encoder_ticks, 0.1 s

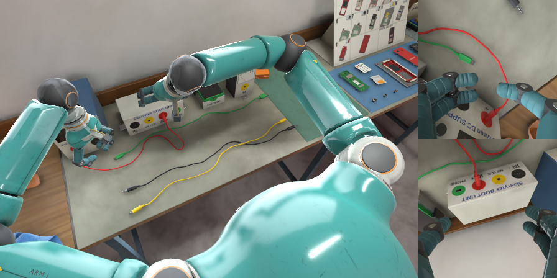R joints 125 40 -64 106 66 -99 14, 547 34 1019, 62 6 -79, 18 96 22, 100, tips 0 -59 146, 12 58 146, -12 57 146. L joints 103 74 -53 100 96 -103 -6, 526 257 934, 2 0 -100, -54 84 -2, 22, tips 0 20 129, 12 -19 131, -12 -19 131. Torso joints 367. Base. Camera 48 191 1531, 49 -31 -82, -53 -85 0
3472,2501,1324,3249,2801,926,2210,100,0,-59,146,12,58,146,-12,57,146,3216,2894,1443,3189,3139,878,1981,22,0,20,129,12,-19,131,-12,-19,131,367,0,0,2048

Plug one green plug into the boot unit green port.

3477,2565,1315,3312,2872,901,2325,100,0,-58,145,12,58,146,-12,57,146,3232,2864,1428,3202,3148,878,2175,22,0,21,130,12,-20,131,-12,-19,131,367,0,0,2048
